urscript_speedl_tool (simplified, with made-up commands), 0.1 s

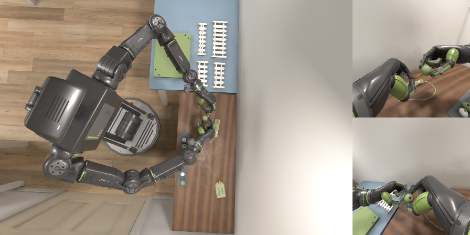R 157 1091 109, -5 48 87, 99 -10 11, 14, tips 15 26 124, 15 66 125, 7 44 64, -10 42 57, -22 41 52. L 174 1131 149, 6 65 -76, -92 34 22, 0, tips 20 -38 107, 19 -51 108, 7 -45 63, -10 -43 56, -22 -41 51. Base. Camera 1263, 0 99 11, 100 0 0

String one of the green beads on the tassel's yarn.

right: speedl(in_tool([0.000, 0.000, 0.000, 0.00, 0.00, 0.00]), a=5)
right: rq_move(255)
right: set_thumb([0.000, 0.000, 0.000])
right: set_index([0.000, 0.000, 0.000])
right: set_middle([0.000, 0.000, 0.000])
right: set_ring([0.000, 0.000, 0.000])
right: set_little([0.000, 0.000, 0.000])
left: speedl(in_tool([0.047, -0.008, 0.010, 0.00, 0.00, 0.00]), a=5)
left: rq_move(255)
left: set_thumb([0.000, 0.000, 0.000])
left: set_index([0.000, 0.000, 0.000])
left: set_middle([0.000, 0.000, 0.000])
left: set_ring([0.000, 0.000, 0.000])
left: set_little([0.000, 0.000, 0.000])
set_base([0.000, 0.000, 0.00])
